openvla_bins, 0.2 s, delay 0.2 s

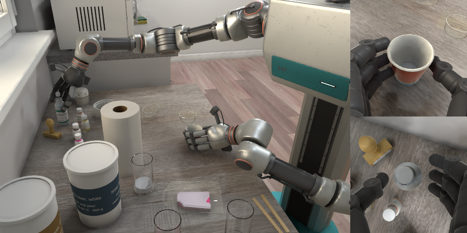R -421 -47 1103, -46 88 13, -56 -40 73, 55, tips 0 -37 145, 23 35 147, 0 36 147, -23 35 147. L 68 61 1000, -68 4 73, 67 -36 64, 49, tips 0 35 145, 23 -32 147, 0 -32 147, -23 -27 147. Base. Camera 583, 0 -87 -49

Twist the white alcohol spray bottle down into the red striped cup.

128 128 128 128 128 128 95 128 132 128 128 124 128 128 124 128 128 124 128 128 128 128 128 128 128 63 128 118 126 128 133 127 128 133 127 128 133 127 128 128 128
